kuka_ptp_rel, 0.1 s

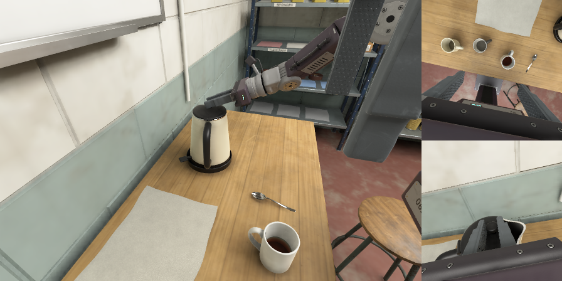R joints 28 49 88 -59 -34 39, 682 -373 241, 91 6 -41, 7 -100 0, 23. L joints -20 25 40 0 115 20, 403 62 469, 0 0 -100, 0 -100 0, 110. Torso joints 760. Camera 469 269 555, 26 -78 -57, -95 -31 -1

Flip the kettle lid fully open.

R: PTP_REL {A1 -0.13, A2 -0.37, A3 0.23, A4 0.13, A5 0.11, A6 -2.51}
R: GRIP(20.2)
